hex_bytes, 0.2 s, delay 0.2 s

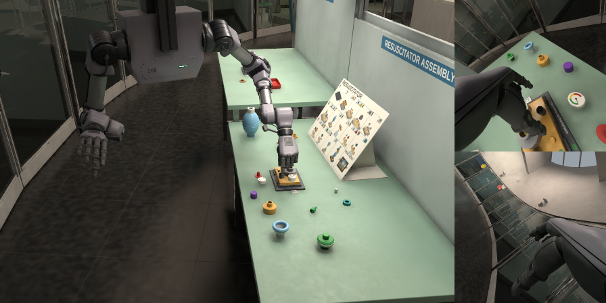R -396 575 1039, -1 65 -76, 40 -69 -60, 96, tips 15 -12 123, 26 105 124, 5 106 125, -16 106 122, -40 102 103. L 212 838 1479, -4 100 -2, -10 1 99, 56, tips 15 2 125, 25 -96 127, 5 -44 74, -11 -40 66, -27 -38 60. Base. Camera 916, -1 45 89, 100 2 0

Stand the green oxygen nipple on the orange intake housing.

80080080080080080000080080080080080080080080080080080080080080080078D6EC80685A90E6B3A028017A77FD7F985A803800800800800800800800800800800800800
